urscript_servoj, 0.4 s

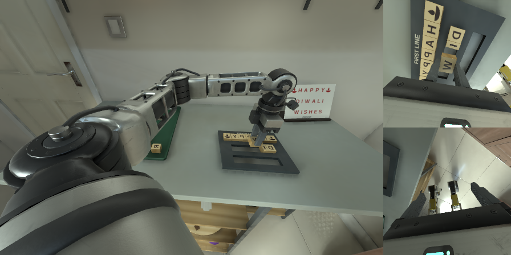R joints 103 36 -80 108 -74 104 -105, 387 -116 184, 0 0 -100, 0 -100 0, 110. L joints 87 39 -82 87 -92 96 7, 499 198 68, 0 0 -100, -65 -76 0, 33. Torso joints 343. Base. Head 52 37. Camera 94 68 390, 49 63 -61, 79 -62 0
servoj([1.8057, 0.6211, -1.3893, 1.8771, -1.2855, 1.8110, -1.8305]) # right
rq_move(0) # right
servoj([1.5257, 0.6891, -1.4377, 1.5250, -1.6081, 1.6765, 0.1192]) # left
rq_move(179) # left
set_torso([0.343])
set_base([0.000, 0.000, 0.0000])
set_head([0.9066, 0.6506])

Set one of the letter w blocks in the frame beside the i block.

servoj([1.5169, 0.6507, -1.4458, 1.4956, -1.6213, 1.6643, 0.0935]) # left
rq_move(209) # left
set_base([0.000, 0.000, -0.0004])
